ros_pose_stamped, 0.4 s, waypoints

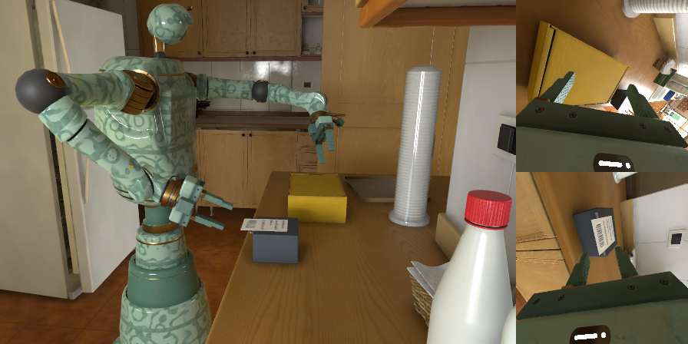R 343 -413 106, 90 15 -41, 41 5 91, 46. L 606 31 174, 19 -57 -80, 25 -76 60, 95. Base. Camera 550 -1293 451, -13 96 -25, 99 14 0
right_pose: {position: {x: 0.3434, y: -0.4127, z: 0.1056}, orientation: {x: 0.548, y: 0.636, z: 0.418, w: 0.348}}
right_gripper: {position: 0.0463}
left_pose: {position: {x: 0.6062, y: 0.0313, z: 0.1741}, orientation: {x: 0.936, y: 0.150, z: 0.053, w: 0.313}}
left_gripper: {position: 0.0948}
base: {forward: 0.0000, left: 0.0000, turn_left: 0.000}

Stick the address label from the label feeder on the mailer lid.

right_pose: {position: {x: 0.3451, y: -0.4114, z: 0.1024}, orientation: {x: 0.544, y: 0.628, z: 0.427, w: 0.357}}
right_gripper: {position: 0.0233}
left_pose: {position: {x: 0.6059, y: 0.0313, z: 0.1743}, orientation: {x: 0.936, y: 0.150, z: 0.053, w: 0.314}}
base: {forward: 0.0000, left: 0.0001, turn_left: 0.000}
